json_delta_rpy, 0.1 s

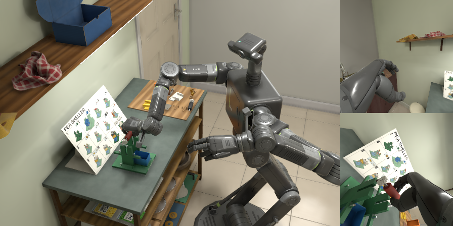R 564 -117 179, 6 -53 -85, 83 -45 34, 20, tips 16 29 124, 24 64 125, 7 64 125, -11 43 56, -22 42 51. L 335 422 507, 61 -45 -66, -80 -35 -50, 61, tips 15 -8 124, 24 -85 125, 6 -85 125, -10 -40 66, -21 -39 59. Base. Camera 557 1368 1382, -11 -80 -59, -99 16 -3

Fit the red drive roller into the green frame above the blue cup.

{"right": {"position": {"x": 1.0, "y": 1.9, "z": -3.9}, "grip": 0.05}}
